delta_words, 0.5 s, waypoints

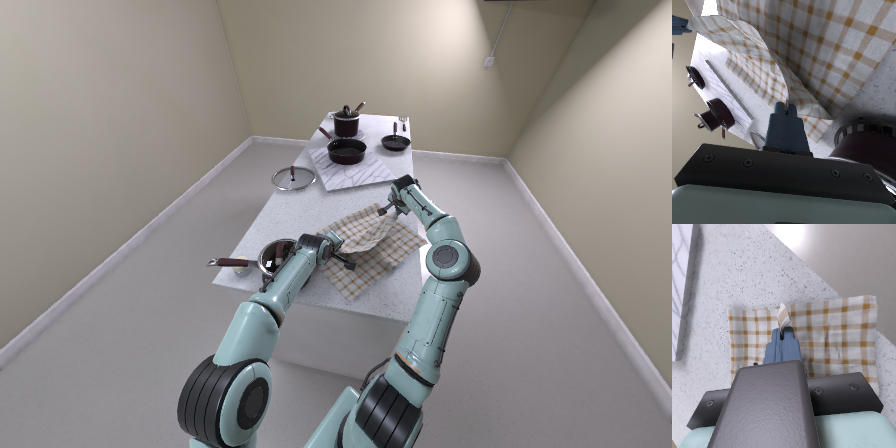R 263 594 704, 22 83 51, 67 25 -70, 3. L 0 572 486, 25 72 65, -64 63 -45, 2. Camera 1623, 0 69 72, 100 0 0

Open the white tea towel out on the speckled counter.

R right 55 down 59 near 55 tipnear 13 cw 2 tipright 1 open 3 L right 48 down 62 near 46 tipnear 14 cw 3 tipleft 2 open 2
